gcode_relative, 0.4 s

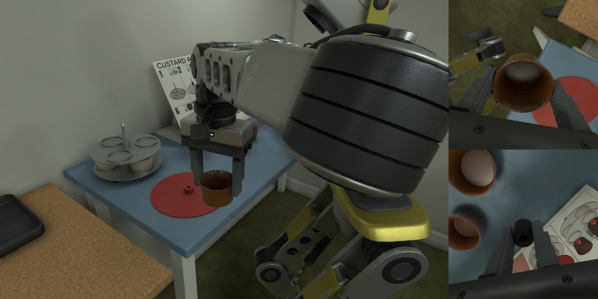R 321 -314 96, 0 0 -100, 98 21 0, 23. L 314 177 163, 0 0 -100, 90 -44 0, 66. Base. Camera 300 624 463, 0 -89 -46, -100 0 0

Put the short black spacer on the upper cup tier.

T1 G91 G1 X34.2 Y30.7 Z42.5 A0.0 B-0.1 C-2.6 S15.9
T2 G91 G1 X0.0 Y0.0 Z0.0 A0.0 B0.0 C0.0 S62.3
